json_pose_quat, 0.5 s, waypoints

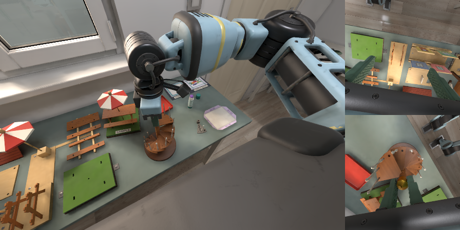R 422 -86 200, 0 0 -100, -94 34 0, 21. L 324 389 291, 0 0 -100, 0 100 0, 110. Base. Head -26 51. Camera 183 -33 522, 56 -27 -78, -43 -90 0
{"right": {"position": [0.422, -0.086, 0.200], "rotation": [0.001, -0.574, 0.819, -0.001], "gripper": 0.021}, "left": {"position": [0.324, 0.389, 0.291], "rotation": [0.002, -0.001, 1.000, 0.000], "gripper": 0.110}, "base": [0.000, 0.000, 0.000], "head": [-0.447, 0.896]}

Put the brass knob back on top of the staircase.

{"right": {"position": [0.422, -0.086, 0.197], "rotation": [0.002, -0.379, 0.925, -0.002], "gripper": 0.012}, "left": {"position": [0.324, 0.389, 0.290], "rotation": [0.001, -0.001, 1.000, 0.000]}, "head": [-0.439, 0.896]}
